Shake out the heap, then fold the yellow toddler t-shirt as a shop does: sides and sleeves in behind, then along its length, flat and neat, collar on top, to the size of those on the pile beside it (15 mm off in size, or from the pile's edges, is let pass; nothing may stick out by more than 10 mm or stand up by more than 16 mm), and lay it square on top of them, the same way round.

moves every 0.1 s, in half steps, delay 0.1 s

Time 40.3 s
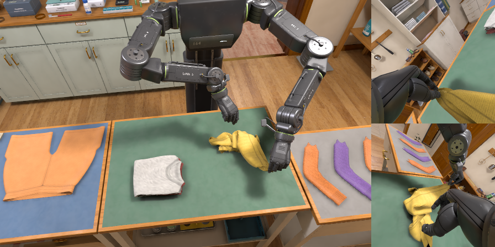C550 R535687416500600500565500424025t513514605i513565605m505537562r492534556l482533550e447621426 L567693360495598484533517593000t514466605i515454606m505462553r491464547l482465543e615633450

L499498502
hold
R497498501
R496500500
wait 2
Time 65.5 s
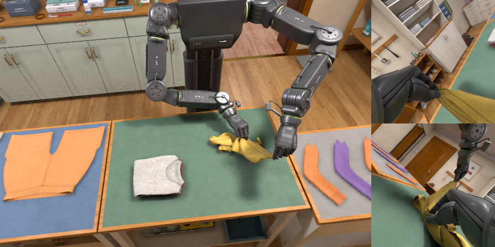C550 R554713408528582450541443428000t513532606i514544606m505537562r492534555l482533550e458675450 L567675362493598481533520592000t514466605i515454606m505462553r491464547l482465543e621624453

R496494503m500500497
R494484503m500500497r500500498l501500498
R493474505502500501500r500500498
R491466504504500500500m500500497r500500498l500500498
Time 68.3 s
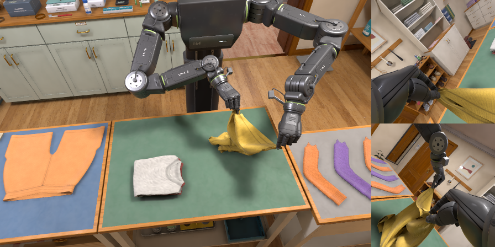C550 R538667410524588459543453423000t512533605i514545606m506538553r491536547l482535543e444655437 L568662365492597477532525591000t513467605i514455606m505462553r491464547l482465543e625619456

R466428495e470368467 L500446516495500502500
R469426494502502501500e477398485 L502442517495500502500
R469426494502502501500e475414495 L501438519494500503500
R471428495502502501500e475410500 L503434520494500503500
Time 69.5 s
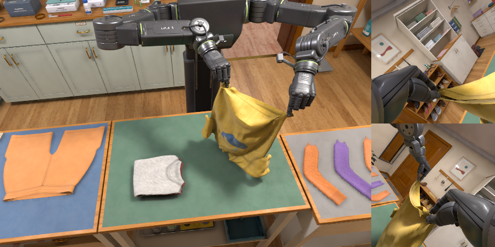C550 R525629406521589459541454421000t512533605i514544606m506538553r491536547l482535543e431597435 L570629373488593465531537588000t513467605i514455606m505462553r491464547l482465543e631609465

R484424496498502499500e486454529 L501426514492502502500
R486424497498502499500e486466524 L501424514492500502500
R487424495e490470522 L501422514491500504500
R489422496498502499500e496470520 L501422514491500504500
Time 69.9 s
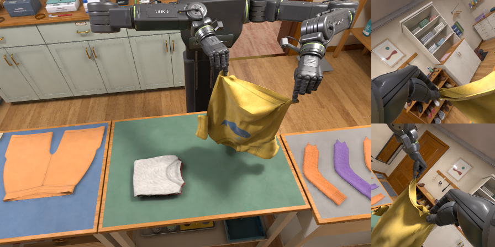C550 R523616405521589459539454421000t512533605i514544606m506538553r491536547l482535543e428587441 L570616375487591461530541586000t513467605i514455606m505462553r491464547l482465543e632605467

R491420495498502499500 L504420514491500504500
R493426496498502499500 L504422514492500502500
R496448500 L501444510
R497474501
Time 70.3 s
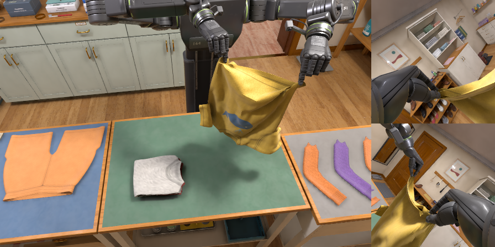C550 R521603403521588458538453420000t512533605i514544606m506538553r491536547l482535543e427582444 L571603377485589456530547583000t513467605i514455606m505462553r491464547l482465543e632601468

hold
hold
hold
hold
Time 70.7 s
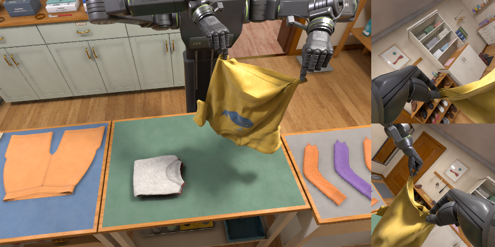C550 R521601403521588458538453420000t512533605i514544606m506538553r491536547l482535543e427581445 L571601377485588456530547583000t513467605i514455606m505462553r491464547l482465543e632600468

hold
hold
hold
hold
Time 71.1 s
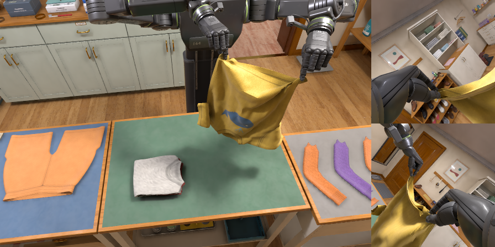C550 R521601403521588458538453420000t512533605i514544606m506538553r491536547l482535543e427581445 L571601377485588456530547583000t513467605i514455606m505462553r491464547l482465543e632600468

hold
hold
hold
R498496503 L501496503
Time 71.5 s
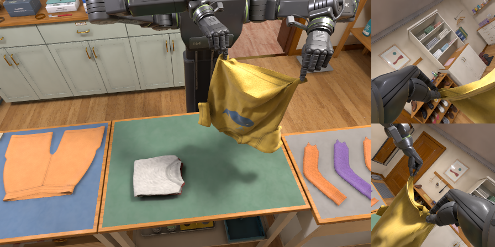C550 R521601403521588458538453420000t512533605i514544606m506538553r491536547l482535543e427581445 L571601377485588456530547583000t513467605i514455606m505462553r491464547l482465543e632600468

R493488505 L504488500
R489478508 L508478498
R485468510 L511468497
R483458506 L509458491
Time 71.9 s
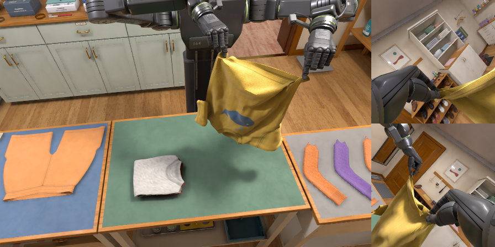C550 R520599404521588458538453420000t512533605i514544606m506538553r491536547l482535543e427581446 L572599376484588456530547583000t513467605i514455606m505462553r491464547l482465543e632599468

R476444486 L497442476
R473444474 L487444465
R494514503e496504503 L501514498e502504501
R515582538e504500497 L519582536e543538542
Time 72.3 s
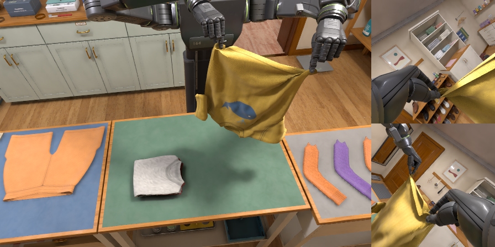C550 R517590401521588458538453420000t512533605i514545606m506538553r491536547l482535543e425579448 L572590372484588456530547583000t513467605i514455606m505462553r491464547l482465543e628596464

R509536521e500486512 L512536520e522516519
R491448483e497474521 L491450483
R493472492e499486511 L492472493
R504550525e507506492 L504550525
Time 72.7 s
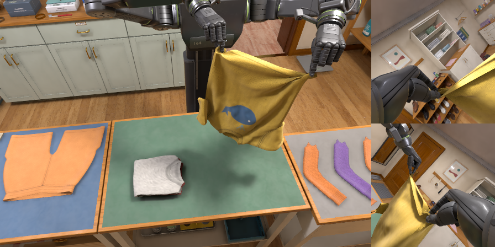C550 R518593403520588457538453421000t512533605i514545606m506538553r491536547l482535543e424577450 L573593373484588456530547583000t513467605i514455606m505462553r491464547l482465543e630597466

R499528513e503506495 L502528513
R488446480e498494508 L490448481
R496470491e500494504 L495472493
R510558531e510508487 L509558533
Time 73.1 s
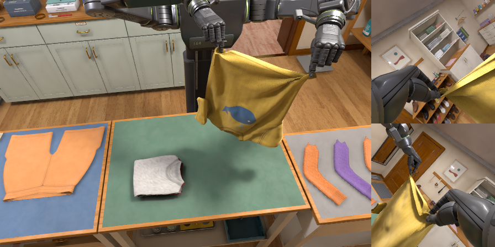C550 R517593402520588458538453420000t512533605i514545606m506538553r491536547l482535543e424577450 L573593373484588456530547583000t513466605i514455606m505462553r491464547l482465543e630597466

R514580537 L515580536
R506532515 L508532514
R494492494 L498494492
hold
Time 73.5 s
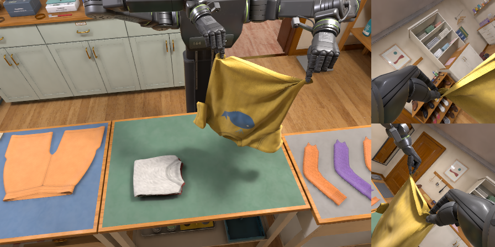C550 R519602406520588457538453421000t512533605i514545606m506538553r491536547l482535543e425578449 L575601376484588455530547583000t513467605i514455606m505462553r491464547l482465543e633601470

hold
hold
hold
hold
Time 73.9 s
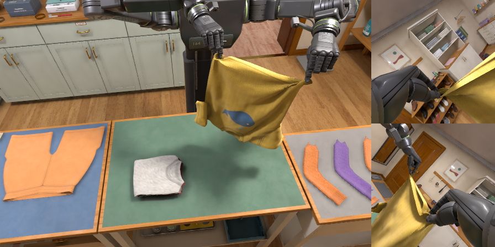C550 R518601405521588458538453420000t512533605i514545606m506538553r491536547l482535543e424579449 L573601375485588456530547583000t513467605i514455606m505462553r491464547l482465543e632600468

R501498503
hold
hold
hold
